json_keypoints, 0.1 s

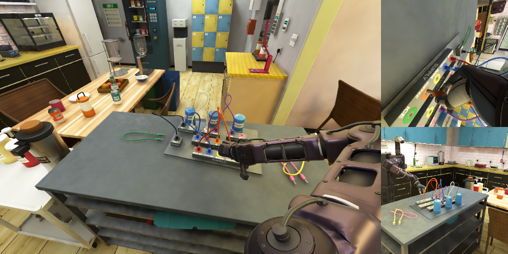R 379 -465 93, 17 -71 -68, 88 42 -22, 4, tips 14 26 105, 14 47 106, 5 38 53, -9 36 47, -18 35 43. Base. Head -37 38. Camera 119 -55 595, 63 -47 -62, -60 -80 0
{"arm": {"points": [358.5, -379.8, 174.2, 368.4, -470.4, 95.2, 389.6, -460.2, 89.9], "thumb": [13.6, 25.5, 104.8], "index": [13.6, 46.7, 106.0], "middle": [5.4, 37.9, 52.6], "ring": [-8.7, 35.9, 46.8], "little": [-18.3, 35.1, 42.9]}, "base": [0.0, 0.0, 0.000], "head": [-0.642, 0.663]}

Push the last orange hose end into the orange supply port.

{"arm": {"points": [365.8, -385.8, 167.8, 374.9, -480.7, 94.2, 393.8, -474.7, 91.5], "thumb": [16.2, 39.9, 100.7], "index": [16.1, 31.6, 100.2], "middle": [5.4, 38.1, 53.1], "ring": [-9.0, 35.3, 47.3], "little": [-18.0, 35.0, 42.9]}, "head": [-0.644, 0.663]}
